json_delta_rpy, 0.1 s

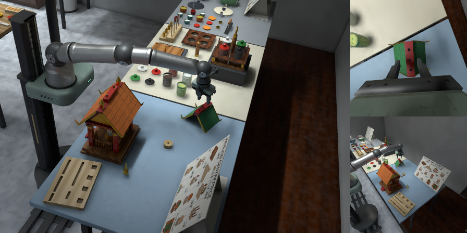R 786 108 1007, 10 25 -96, 93 -37 0, 46. Base. Camera 981 -1337 2149, -17 73 -66, 95 31 10

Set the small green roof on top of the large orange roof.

{"arm": {"position": {"x": 0.7, "y": 0.1, "z": -2.8}}}
